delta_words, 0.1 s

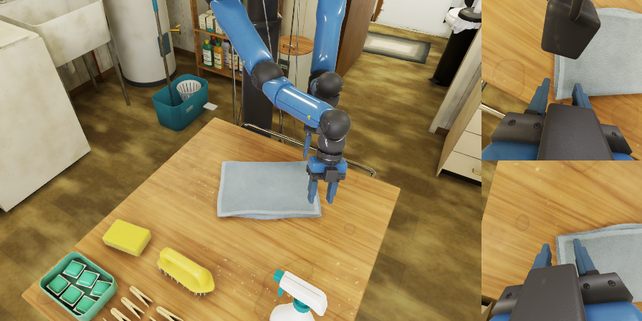R 222 737 594, -6 95 -29, -100 -8 -5, 44. L 231 736 767, -14 89 -43, -98 -6 19, 44. Camera 805, 0 70 71, 100 0 0

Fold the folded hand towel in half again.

R right 3 down 2 near 3 tipaway 1 ccw 1 tipright 1 L left 2 down 2 near 4 ccw 1 tipleft 1
